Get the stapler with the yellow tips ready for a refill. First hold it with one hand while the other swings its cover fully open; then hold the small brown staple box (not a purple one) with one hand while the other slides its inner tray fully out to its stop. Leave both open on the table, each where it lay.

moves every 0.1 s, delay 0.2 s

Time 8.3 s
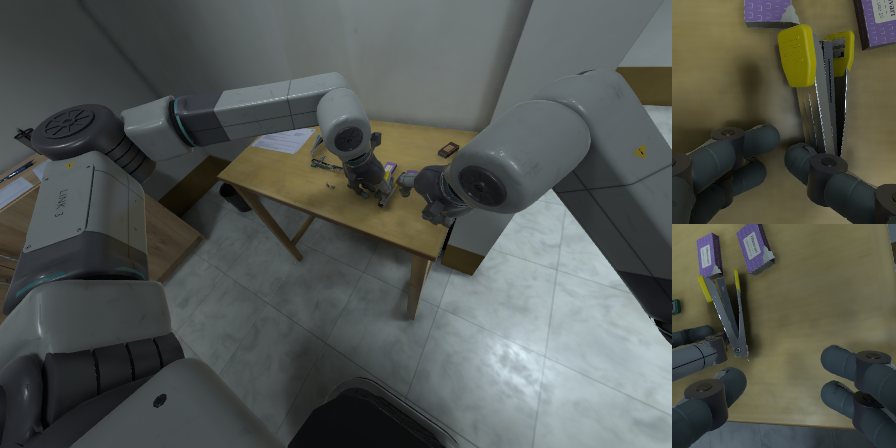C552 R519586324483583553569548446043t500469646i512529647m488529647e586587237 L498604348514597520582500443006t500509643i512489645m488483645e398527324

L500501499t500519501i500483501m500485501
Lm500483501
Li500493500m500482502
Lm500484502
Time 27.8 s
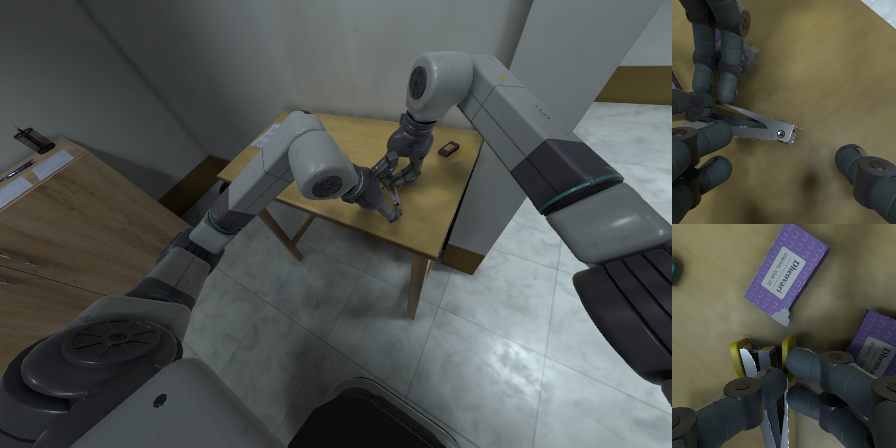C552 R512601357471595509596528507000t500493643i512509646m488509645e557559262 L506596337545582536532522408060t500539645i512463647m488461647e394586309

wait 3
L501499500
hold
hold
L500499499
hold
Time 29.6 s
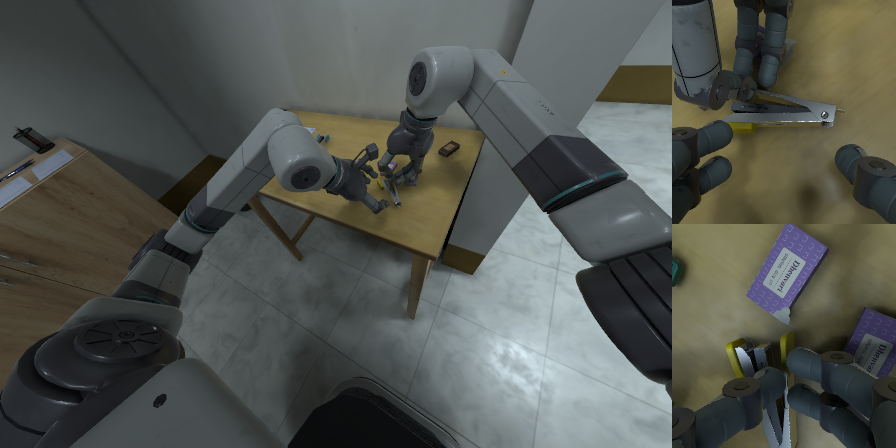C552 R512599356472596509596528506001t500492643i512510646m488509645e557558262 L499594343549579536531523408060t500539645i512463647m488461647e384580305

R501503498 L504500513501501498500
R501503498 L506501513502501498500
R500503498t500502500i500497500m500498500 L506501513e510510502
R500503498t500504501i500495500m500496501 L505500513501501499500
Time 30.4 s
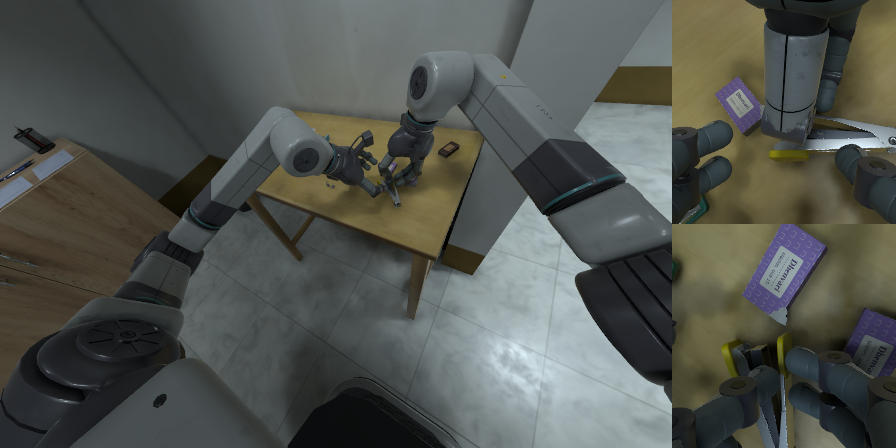C552 R512601356471595509596528507002t500489646i512508647m488509647e557559262 L501595356554575537529524407060t500539645i512463647m488461647e385582305

Rt500505498i500497498m500497498
Rt500506497i500496497m500496497
Ri500496498m500496498
Rm500497499
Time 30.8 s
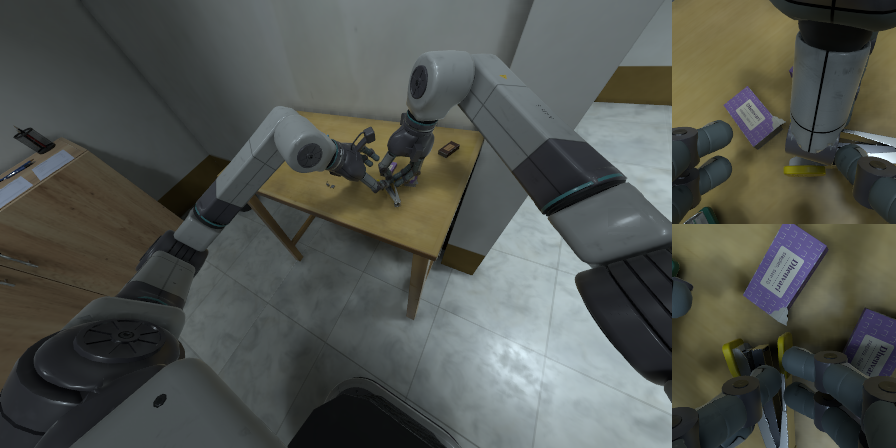C552 R512601356471595509596528507000t500490645i512507646m488507646e557559262 L502595358555575537528525407060t500539645i512463647m488461647e387583306

hold
R501502498t500503500i500499500m500499500
R501498498t500499500i500499500m500500499 L500499499501499500500
R500495498i500501500m500501500 L500500499501498500500
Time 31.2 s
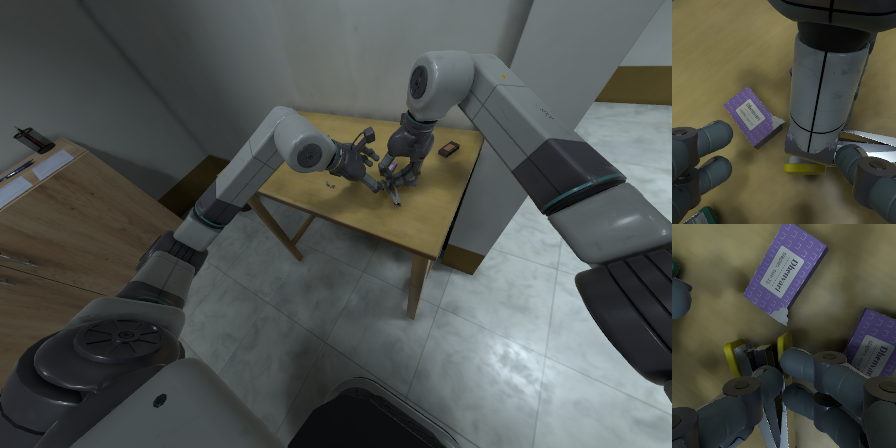C552 R512601356471595509596528507000t500491645i512506646m488506646e557559262 L502595358555575537528525407060t500539645i512463647m488461647e387583306

R500494498t500498500i500502500m500502500 L500500498500498500500
R500494498500499500500t500497500i500503500m500503500 L499499498500498500500
R500497498500496500500t500496500i500506500m500506500 L499500498500498500500
R499500499500496500500m500506500
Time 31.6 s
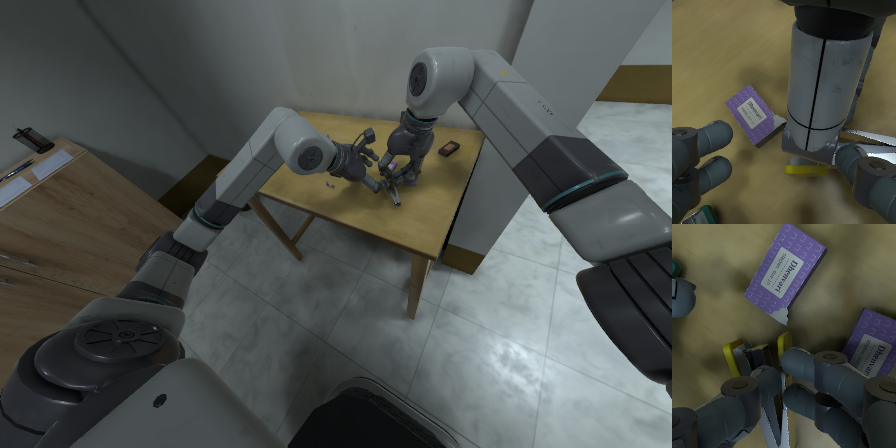C552 R512599356472596509596528506000t500490645i512507646m488507646e557558262 L502595358555574539530525408060t500539645i512463647m488461647e386583305

R500502499t500498500i500504501m500505501
R500502498i500503501
R501503498
R501503498t500499500i500501500
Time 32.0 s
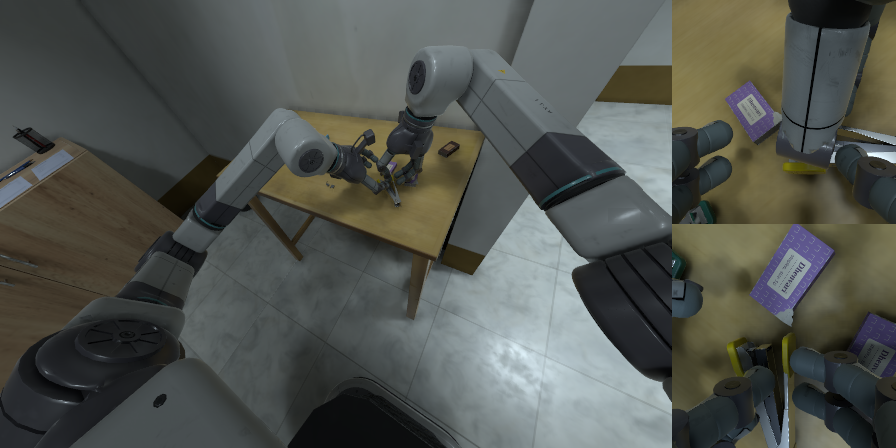C552 R512600356471596507596528510009t500486645i512512646m488513646e556557262 L502596358554574539532525409060t500539645i512463647m488461647e386583305

hold
R501501497
hold
R500501498t500499501
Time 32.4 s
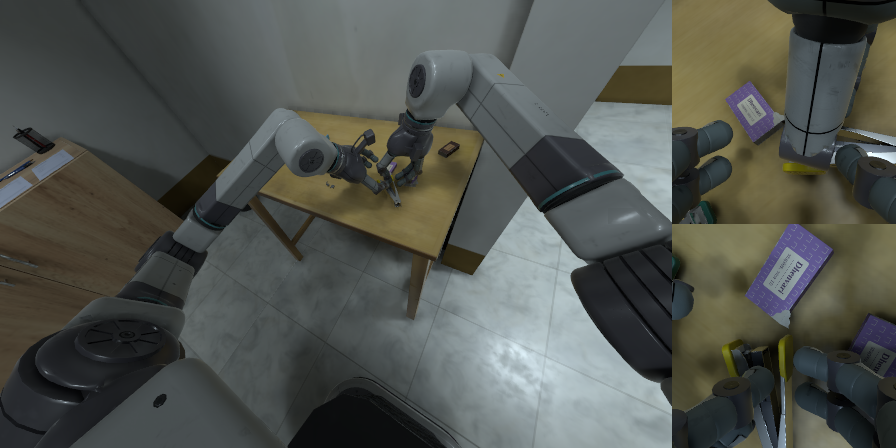C552 R512601357471596508595528510011t500485645i512514647m488514647e556558262 L502596358554574539532525409060t500539645i512463647m488461647e386583305

R500501498
hold
R501502498 L501499499
R501504498501500499500 L502499500500499500500
R501505498t500501500i500499500m500499500 L503500501
Rt500504499i500496499m500496499 L503500501
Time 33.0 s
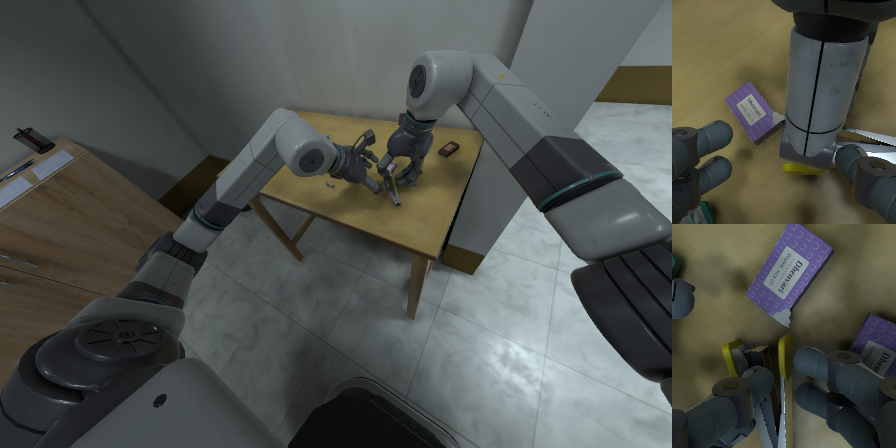C552 R512601357471595508595528511011t500485645i512514647m488514647e556558262 L502596358554574539532525409060t500539645i512463647m488461647e387583306

R500506498t500505498 L503500501
L503500501
L503501501
R501505498i500499499 L503500500
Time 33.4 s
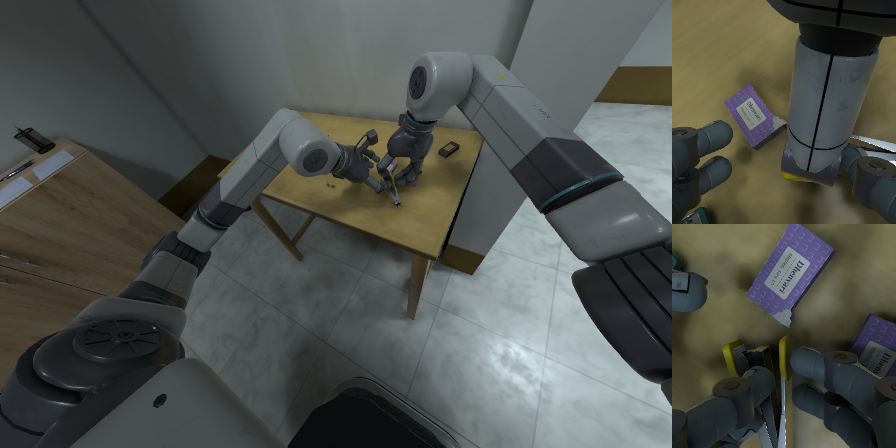C552 R512601357471595508595528511008t500486644i512511646m488511646e556558262 L503597359554574540533525409060t500539645i512463647m488461647e388584306

L502500500
L501501500
L501501499
L501502499
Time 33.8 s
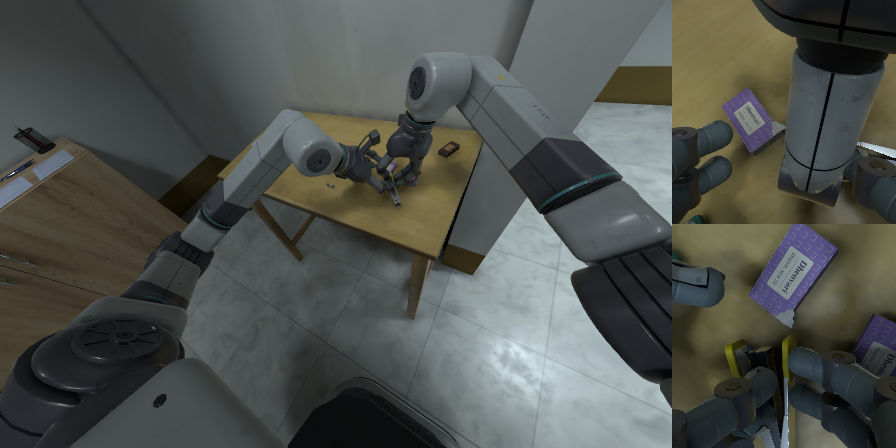C552 R512601357471595508595528511006t500487644i512511645m488510646e556558262 L504598360554574540533525409060t500539645i512463647m488461647e389585307

L499502500t500501501
L498502499t500502501
L496502499
L495502498t500503501
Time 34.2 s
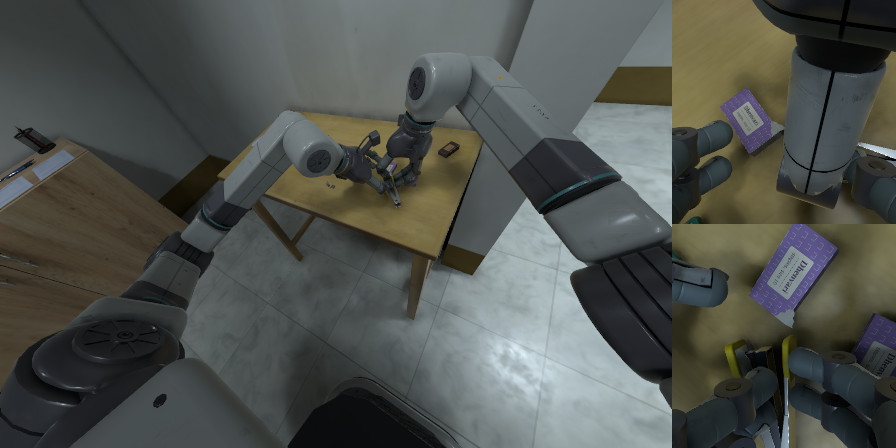C552 R512601357471595509595528511006t500487644i512511645m488510646e556558262 L504598360554574539533525409059t500538645i512463647m488461647e389585307

L494502497
L494502497
L491503495
L487503493500500502500t500504500
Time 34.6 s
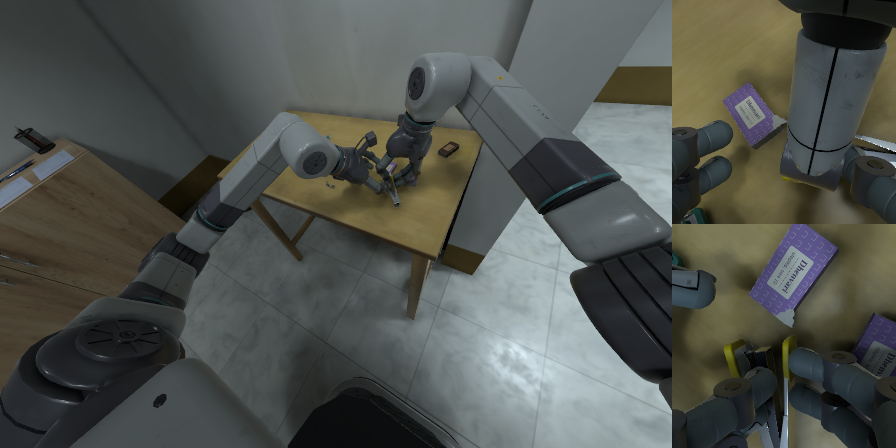C552 R511601357471595508595528511006t500487644i512511645m488510646e556558262 L503598359555574540534524409059t500538646i512463647m488461647e387584306

R502505499 L486502492
L488501491500500503500t500504500e492496495
L492501491499500503500
L496501494
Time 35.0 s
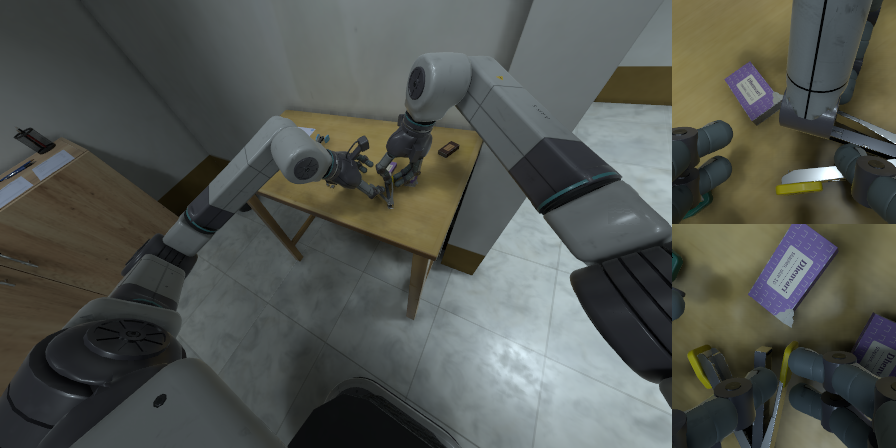C552 R512601357471595508595528511006t500487643i512511645m488510646e556558262 L497598357553575540534525409059t500538646i512463647m488461647e381581303

R501505499 Lt500505500
hold
L499501498t500506500
R502505498500502500500 L499499498
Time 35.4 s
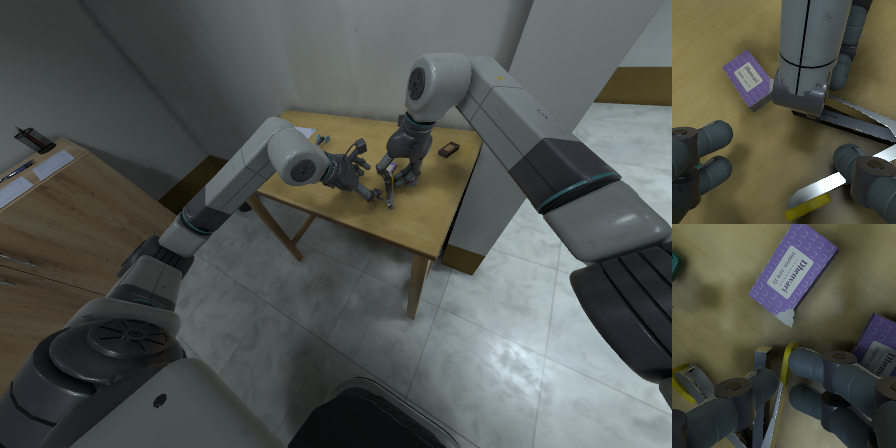C552 R512601357471595508595528511006t500488643i512511645m488510646e556558263 L496598356552576540534524409059t500538645i512463647m488461647e381580303

R502505498501505503500 L499496498t500506500
R502505497502506505500 L500495500
R502505497502507506500 L501496504501501500500
R501505497502507506500 L501498507501502499500t500499500
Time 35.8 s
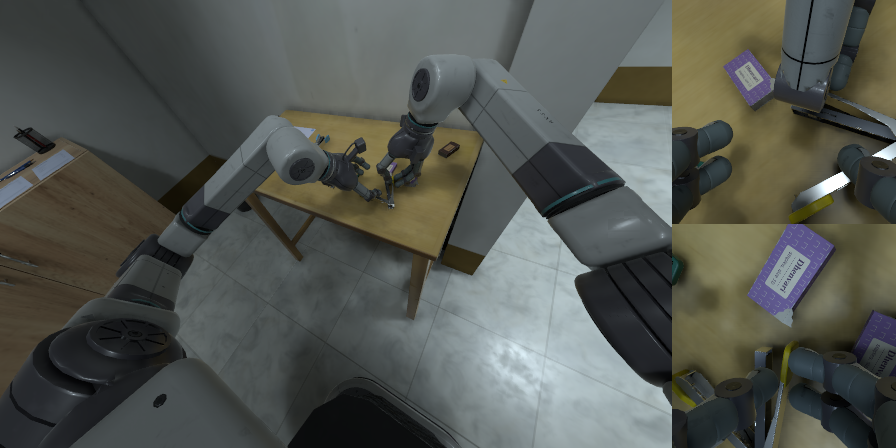C552 R512601357468594510595531507005t500488643i512511645m488510646e558560262 L496598356552576539534524409062t500541645i512463647m488461647e381580303

R501505497502507506500 L500501507t500497500
R500504497502507506500 L500505506t500496500
R501504497502508507500 L500507504
R501504497501506505500 L496506499500501500500
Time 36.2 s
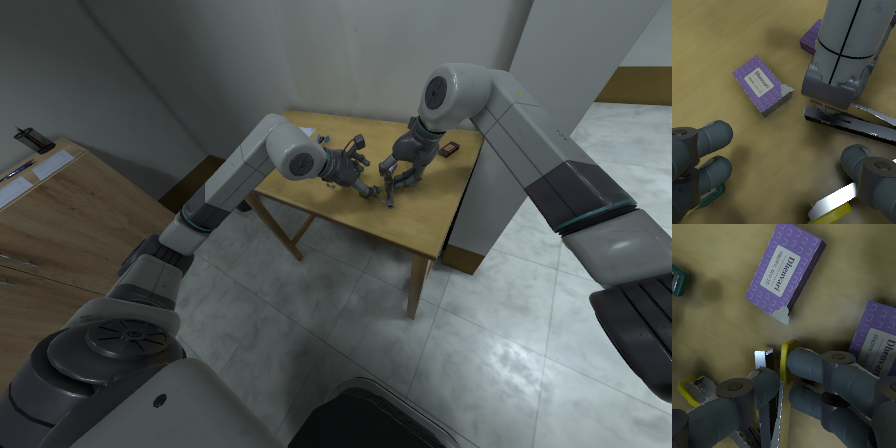C552 R512602356460590517591540499004t500489643i512510645m488510646e563567258 L496598359553575539532525409062t500541645i512463647m488461647e381580303

L490502494500501501500
L487500489499501501500
R500503498500500500500 L487500485499501502500
L490500482499501502500
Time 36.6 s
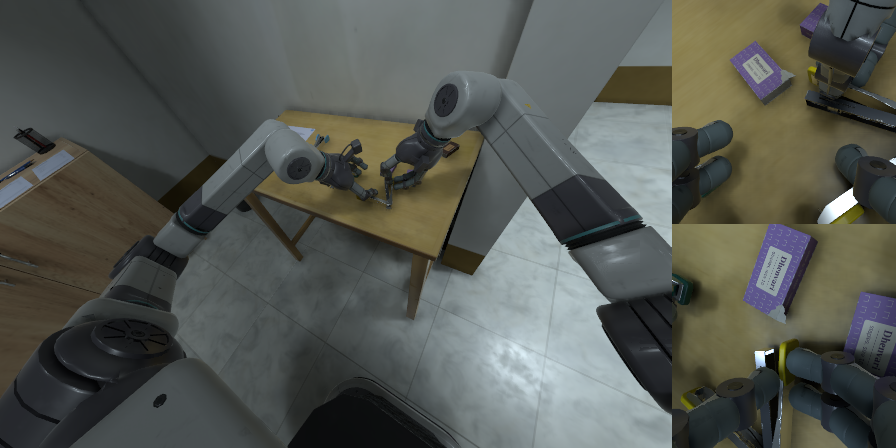C552 R512602356456587521589546494004t500489643i512510645m488510646e566572256 L493600357553576538531524408060t500539645i512463647m488461647e377577301

L494499480499501502500e493496496
L497499480499501502500
L500499480499501502500
L504499479499501502500t500502501
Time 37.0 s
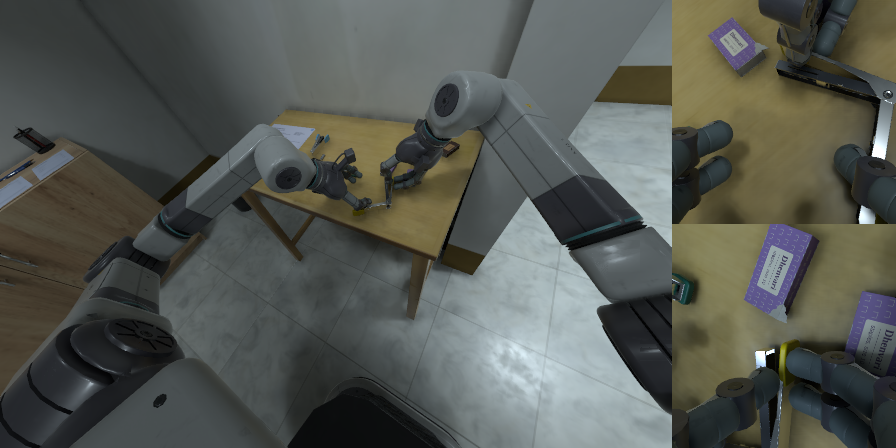C552 R511601355456587522588546494004t500489643i512510645m488510646e566572256 L490600350552578536529524407059t500538645i512463647m488461647e373573299

L508499480499501502500
L511499482499501502500
L513498484499501502500t500502500
L514498488499501501500
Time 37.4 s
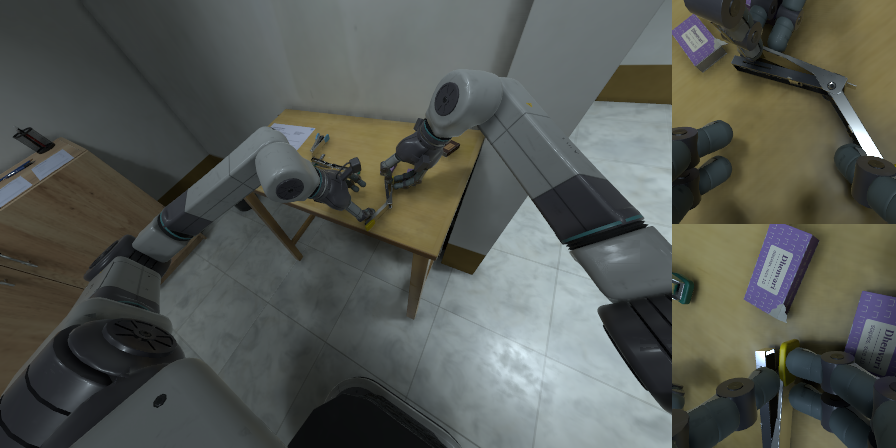C552 R511601355456587521588546494004t500489643i512510645m488510646e566572256 L492600342550580534527523407060t500539646i512463647m488461647e373573299

L512498492
L509499494
L507499495
L505498497t500499500
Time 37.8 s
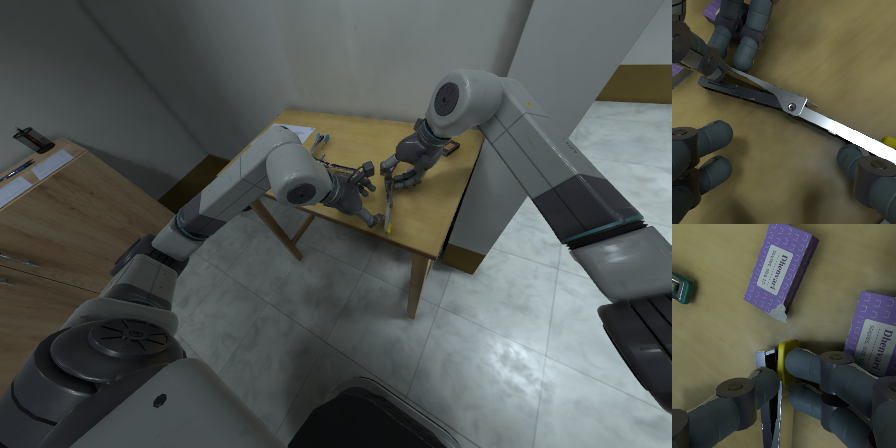C552 R511602355456587521589546494004t500489643i512509645m488510646e566572256 L497600337549581533526522406061t500540646i512463647m488461647e380579302

L503499498
R500502499t500502500 L500497499
L497491500
L496488501
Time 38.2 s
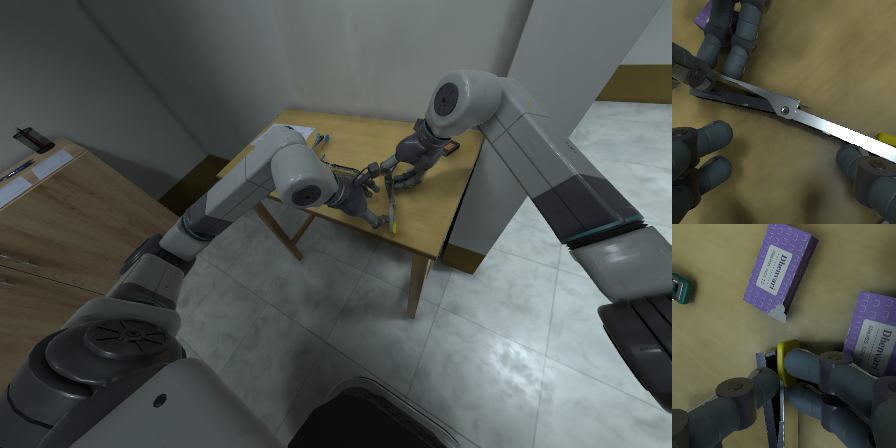C552 R511602355456587521589546494003t500489643i512508644m488510646e566572256 L499600336549581533526522406060t500539646i512463647m488461647e381580303

L496488501
L497490501
L498494500
hold
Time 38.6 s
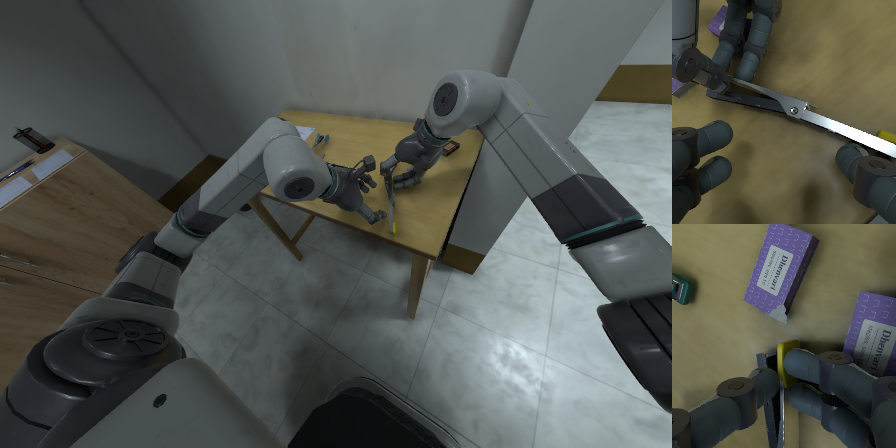C552 R511602355456587521589546494003t500489644i512508644m488510646e566572256 L497595337549581533526522406060t500539646i512463647m488461647e381578304

L500499499
hold
L502496500499498500500t500494500i500506500m500506500
R500500499t500503499i500501501m500499499 L505491503497494500500t500489500i500511500m500511500
R500497499t500501500m500499500 L506491504496490501500t500495500i500503500m500504500
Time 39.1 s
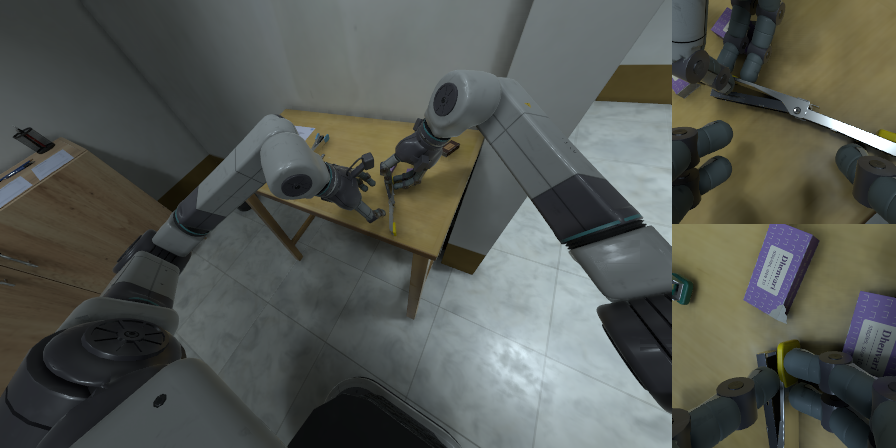C552 R511602355456587521589546494003t500489644i512508644m488510646e566572256 L497595337549581533526522406060t500539646i512463647m488461647e380578304

R500492499t500499500i500500499m500500501 L506495503495486501500t500493498i500505499m500505499
R503486496i500500499m500501500 L506498503494483501500t500497500i500502500m500503500
R509481492499499501500t500497500i500502500m500504500 L505499502494482501500t500496499m500503499e527513509
R519480488498497502500t500493501i500508502m500508500e507496498 L505499502494482501500t500489497i500508498m500509498e527513508
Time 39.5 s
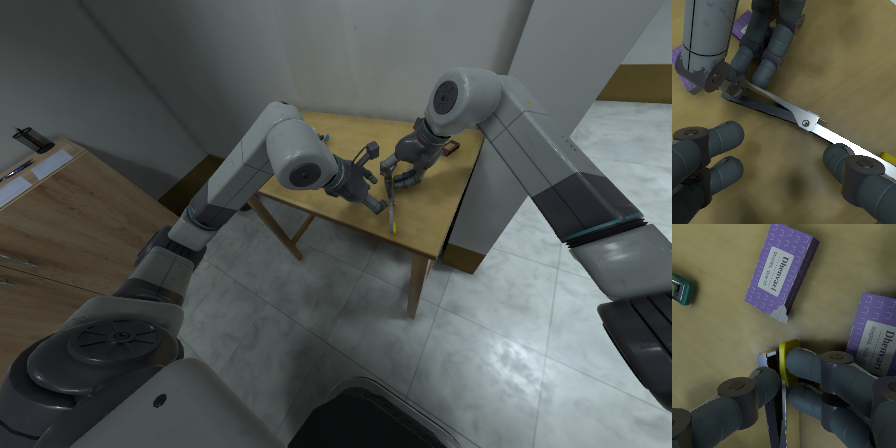C552 R511600355456587521589546494004t500489644i512509644m488510646e566571256 L499593339542584535542516411043t500530645i512470646m488469646e390582309

R526479484497495503500t500493501i500509502 L505500502494482501500t500499500i500501500m500501500
R529481481496495503500 L506500503494483501500t500494499i500506499m500505499
R530480481496495503500t500497501i500504501m500503501 L506499503494483501500t500504502i500499501m500499501e521499511
R530479481496495503500 L505499502494482501500e515489514
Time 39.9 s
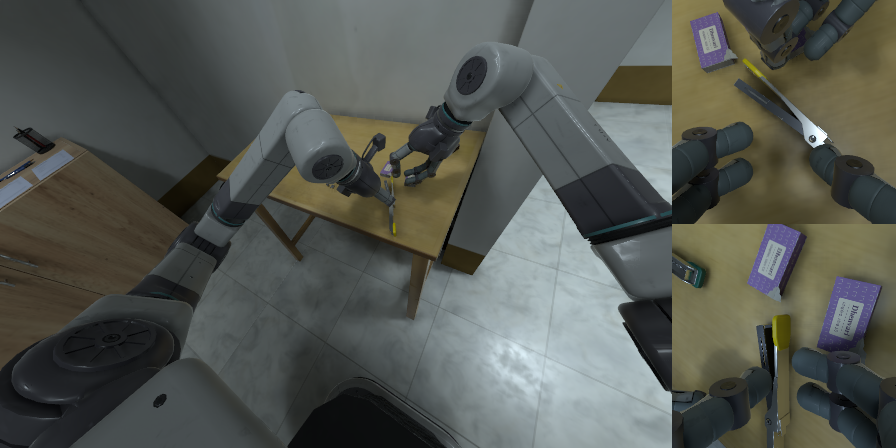C552 R518593351453587517588548496015t500483645i512514646m488516646e571571255 L501593341532587537562510422031t500523644i512475646m488475645e399586312

R530479481496495503500 L505499503494482500500e512484516
R530480481496495503500i500501500 L505500503494483500500e512484515
R531480481496495502500 L505500503494483501500e513483514
R529479482496495502500e517485496 L505499503494482501500e513482513
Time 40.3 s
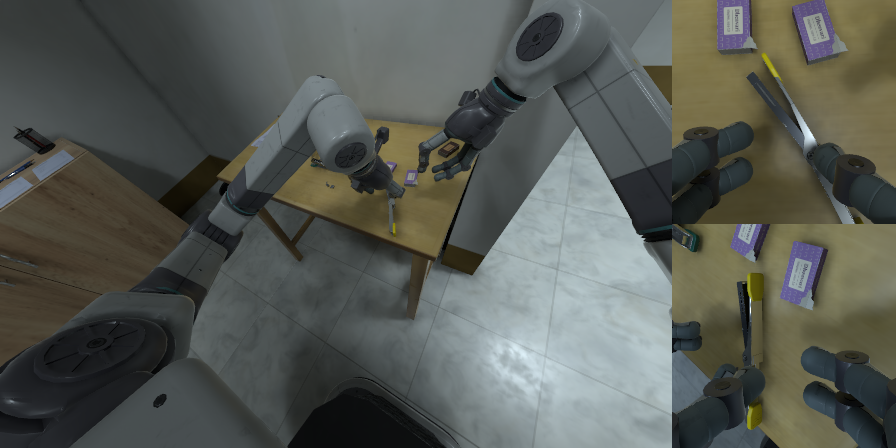C552 R533583342448585507585552500021t500480645i512518646m488519647e580569251 L503594342521591535582503443035t500526646i512474646m488474646e407580319

R525482483496495502500e519481495 L505499503494482501500e513483512
R519488487497497502500e515485496 L505500503494483501500e513484511
R509493493 L505499503493483500500e512483510
L504502503494484500500e510486508
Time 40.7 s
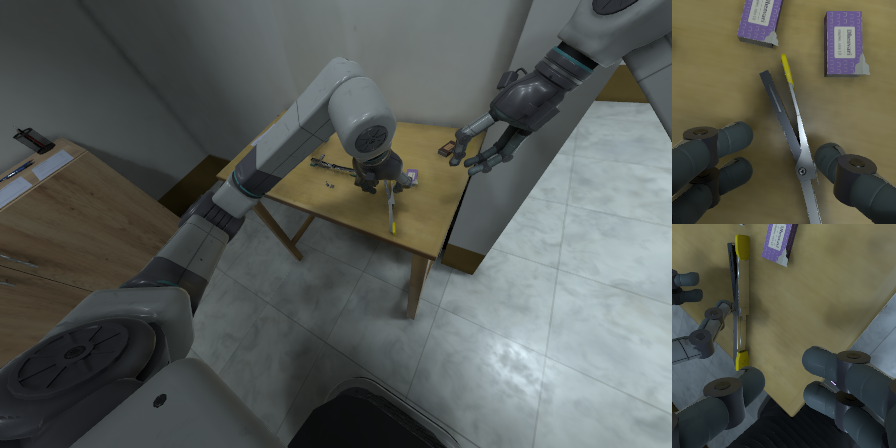C552 R544576334445584499584555503021t500480646i512519646m488519647e588563248 L505594344510595531594501467036t500527646i512474646m488474646e412572324

R499499499 L504505503495486500500e509489506
L503510501497492500500e504492503
L501514500499497500500e499494502
L500515499500499500500e497497500
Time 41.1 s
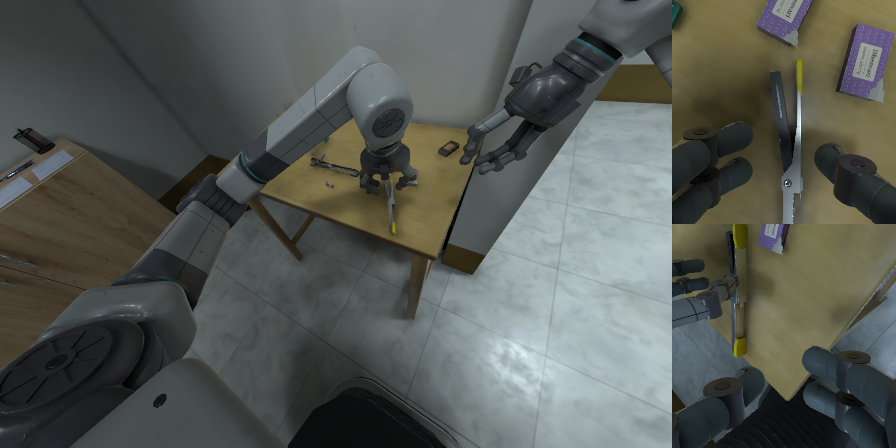C552 R545575334444583498583556503022t500480646i512519646m488519647e588562248 L507596346503597524599499489036t500527646i512474646m488474646e415567327

L500512499e499501499
L500506499
L500503498
hold
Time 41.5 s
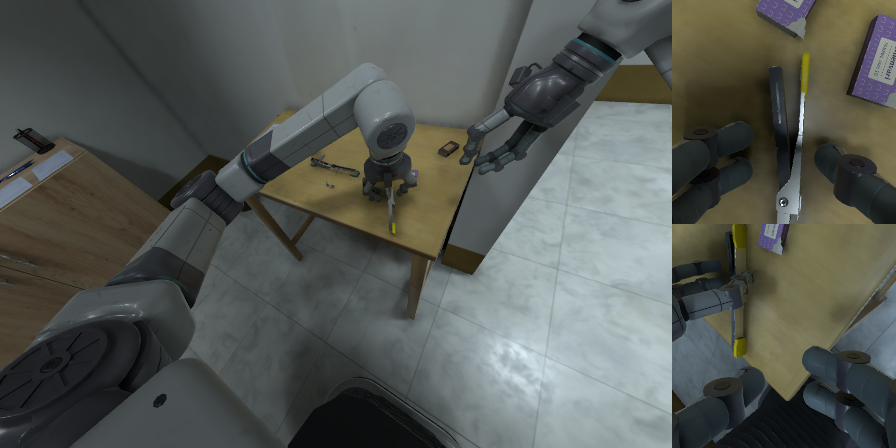C552 R545575334445583498583555503022t500480646i512519646m488519647e588563248 L507603346503597524600499491036t500527646i512474646m488474646e413566327

Lt500497500i500502500m500502500
Lt500495500i500505500m500504500
Lt500495500
Lt500495500i500505500
Lt500495500i500505500m500504500
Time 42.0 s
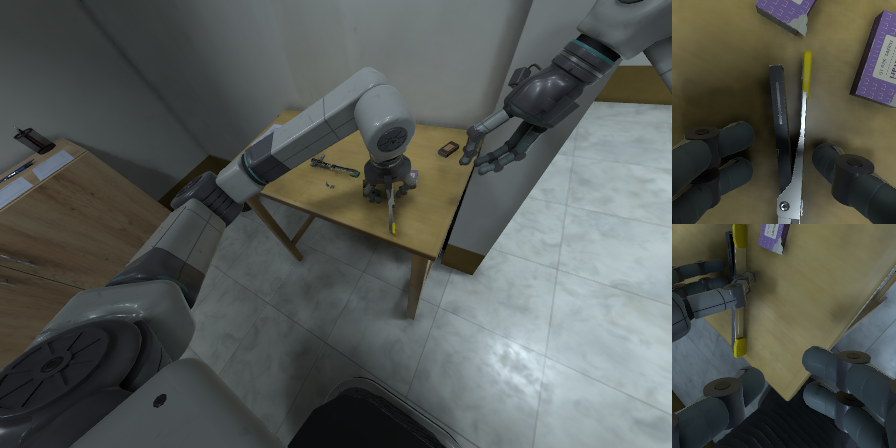C552 R545575334445583498583555503022t500480646i512519646m488519647e588563248 L507603346503597524600500490030t500523646i512477646m488475646e413566327

Lt500495500i500505500
Lt500495500i500505500m500504501
Lt500495500i500505500m500504501
Lt500499500i500505500
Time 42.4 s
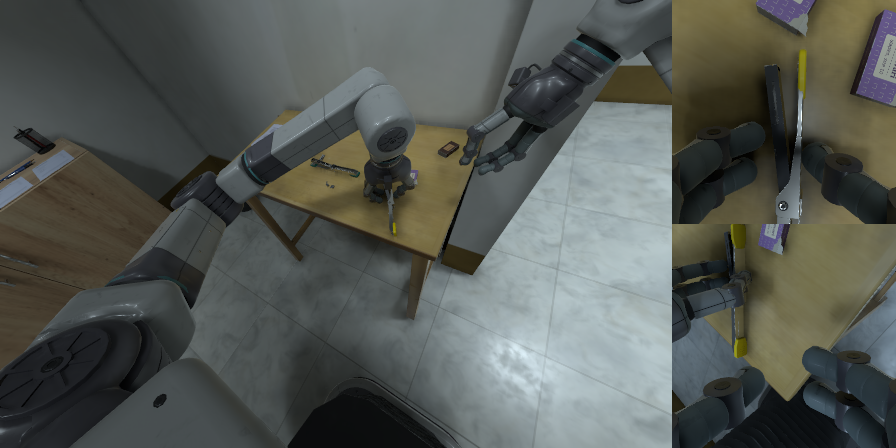C552 R545575334445583498583555503022t500480646i512519646m488519647e588563248 L507603346503597524600500490022t500518646i512482646m488477646e413566327

Li500499500m500505500
Lm500506500
Li500498500m500506500
Lm500506500
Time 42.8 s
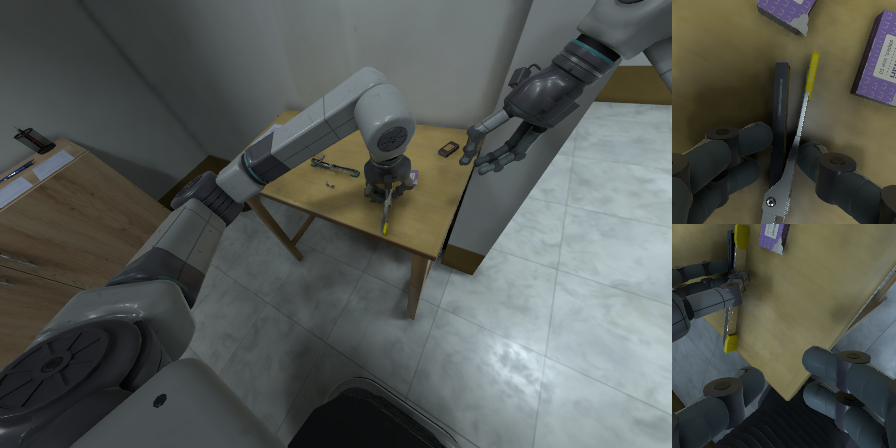C552 R545575334445583498583555503022t500480646i512519646m488519647e588563248 L507603346502597524600500490017t500516646i512484647m488480647e413566327

Lm500506500
Lm500506500
Lm500506500
Lm500506500
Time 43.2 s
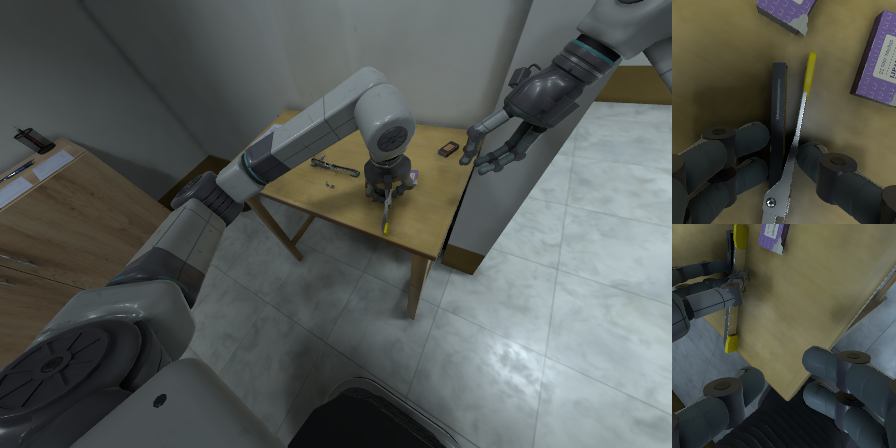C552 R545575334445583498583555503022t500480646i512519646m488519647e588563248 L507603346503597524600500490015t500516646i512483647m488485647e413566327

Lm500506500
Lt500499499i500501499m500502499
Lt500490496i500507497m500506497
Lt500483492i500513495m500512494
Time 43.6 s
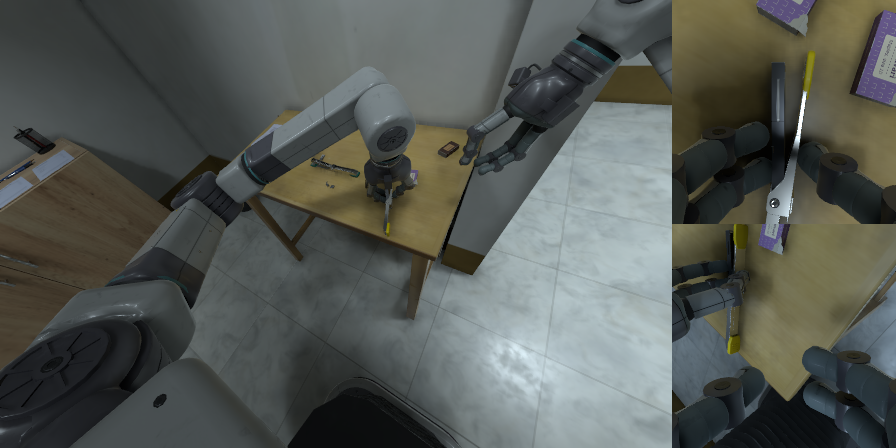C552 R545575334445583498583555503022t500480646i512519646m488519647e588563248 L507603346503597524600500490014t500516646i512483647m488488647e413566327

Lt500479490i500516494m500516493
L500498499t500483492i500513495
L500492499
L500485499t500489495i500508497m500510496
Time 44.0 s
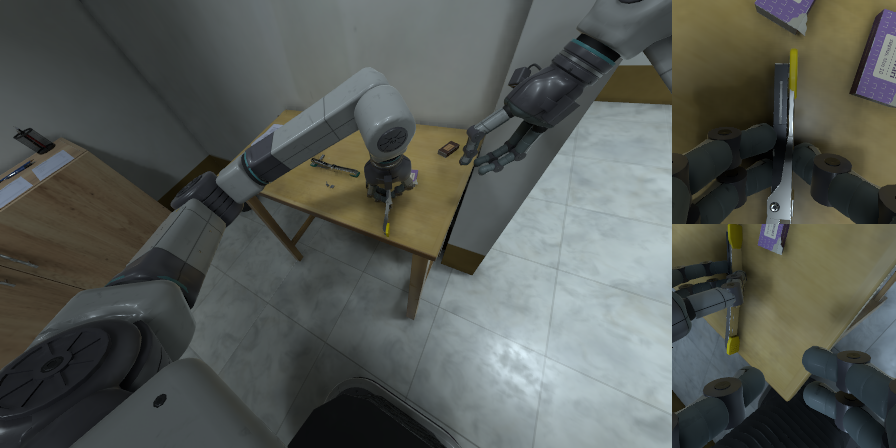C552 R545575334445583498583555503022t500480646i512519646m488519647e588563248 L507603346503597524600500490005t500511644i512488645m488490645e413566327

L501480499t500490496i500507498
L500479498
L500479499e504488504
L500482499e503485505
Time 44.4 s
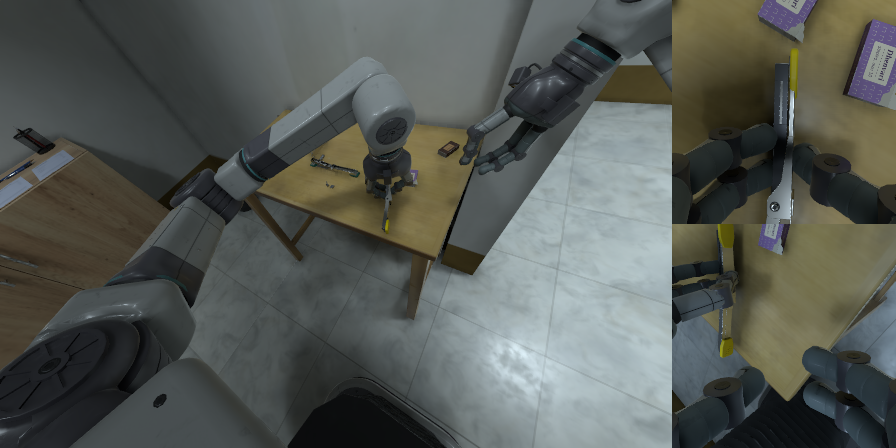C552 R545575334445583498583555503022t500480646i512519646m488519647e588563248 L507598346503597524600499490006t500512644i512488645m488490646e414564328

L500489499e503490503
hold
hold
L500498499
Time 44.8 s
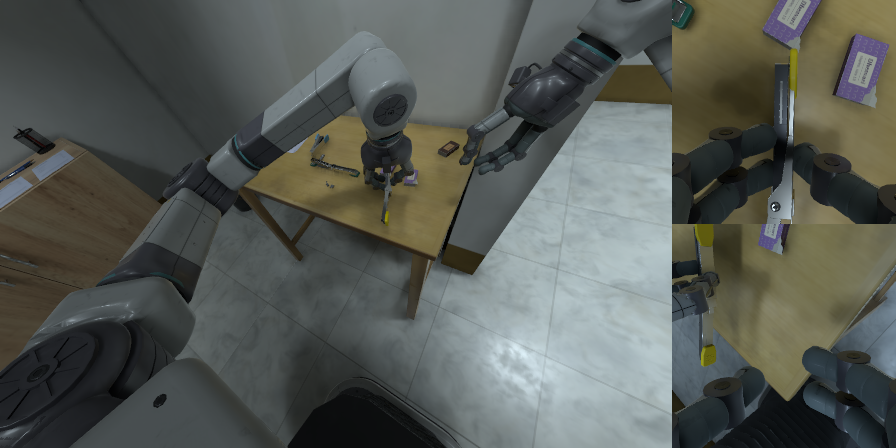C552 R545575334445583498583555503022t500480646i512519646m488519647e588562248 L506592346503597524600500490006t500512644i512488645m488490646e414559329

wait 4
L501498498
hold
hold
L500498499
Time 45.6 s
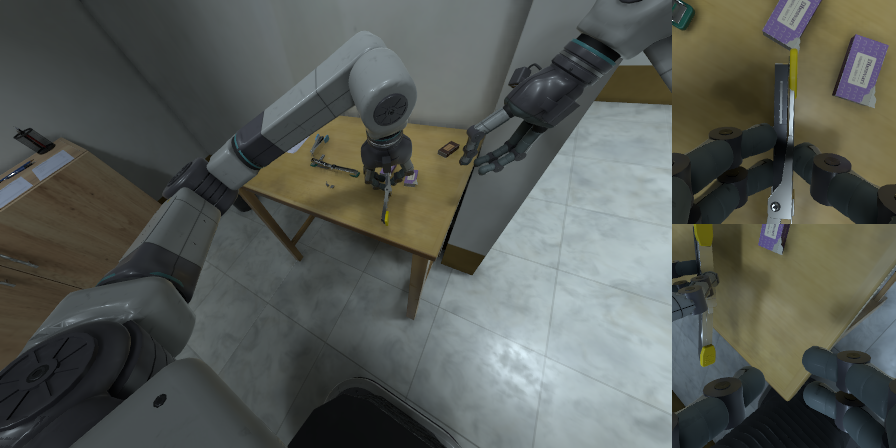C552 R545575334445583498583555503022t500480646i512519646m488519647e588563248 L507592346503597524600499490006t500512644i512488645m488490646e414559329

L498498506500502500500
L495498519500506500500i500508496
L493499531500510500500
L491499537500513500500
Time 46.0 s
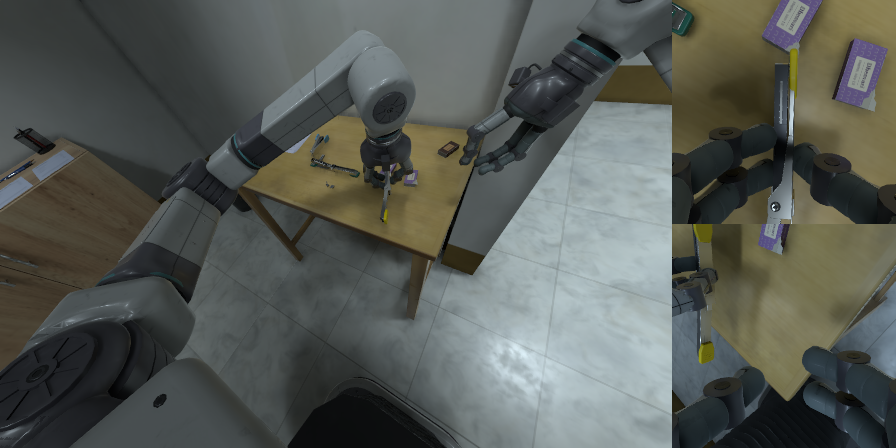C552 R545575334445583498583555503022t500480646i512519646m488519647e588563248 L506592348503597524599499488006t500512644i512488645m488490646e414559329

L490499541500513500500
L491499542501513500500
L491499540501513500500
L491500538501513500500
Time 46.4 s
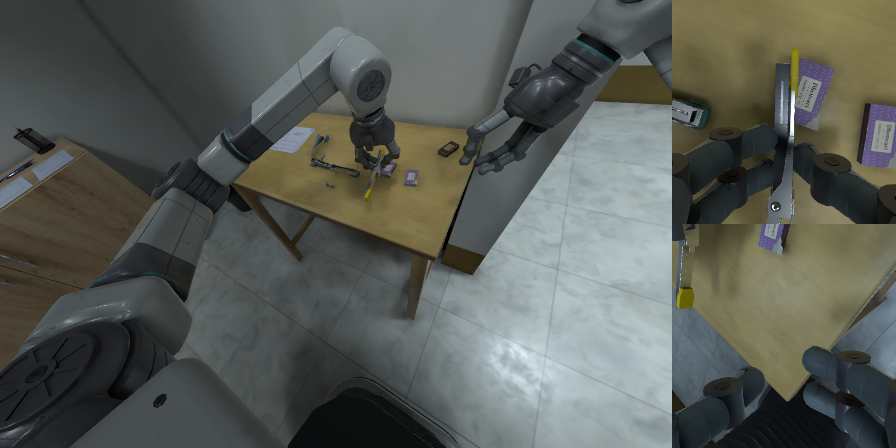C552 R545575334445583498583555503022t500480646i512519646m488519647e588563248 L502592368508597522594500467006t500512644i512488645m488490646e410557328

L493505529500510500500i500508497
L497513513500505500500
L500518503
L500517499
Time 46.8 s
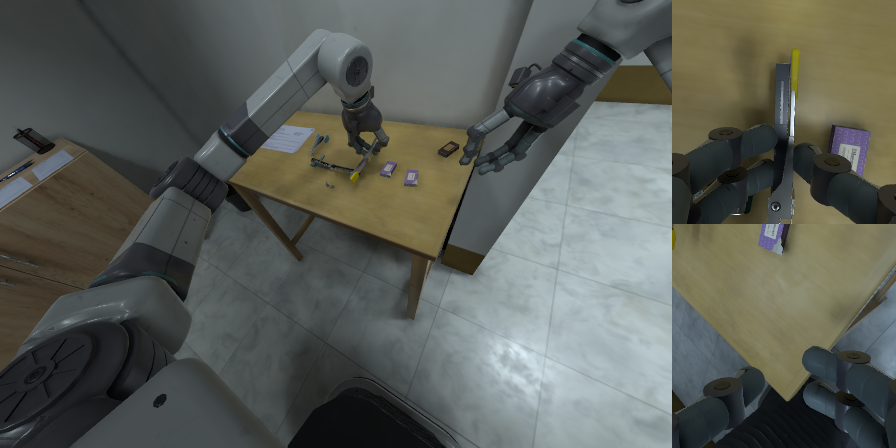C552 R545575334445583498583555503022t500480646i512519646m488519647e588563248 L500596380511597520589499454006t500512644i512488645m488490646e410557328

L500512499
L500508498
L500504498t500494498i500504499m500505498
Lt500501500i500501500m500501500
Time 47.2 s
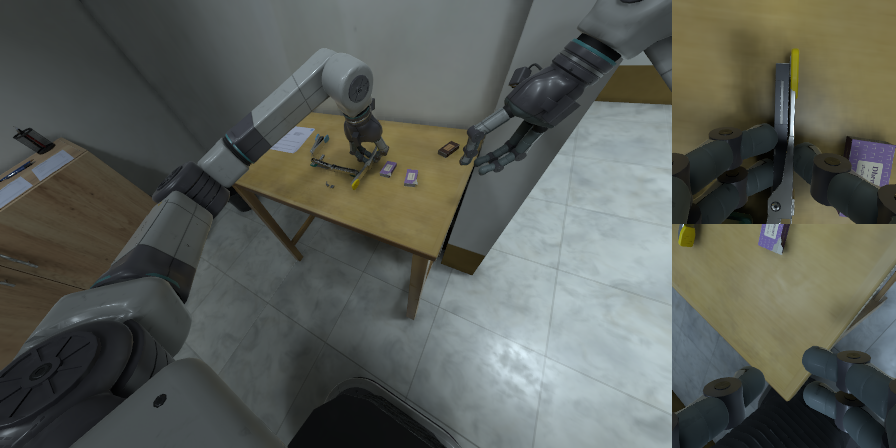C552 R545575334445583498583555503022t500480646i512519646m488519647e588563248 L500602380511597521589499454006t500512644i512488645m488490646e409560327

Li500499500m500499500
Lt500501500i500498500m500498500
Lt500501499i500498499m500498499
Lt500501499i500498499m500498499
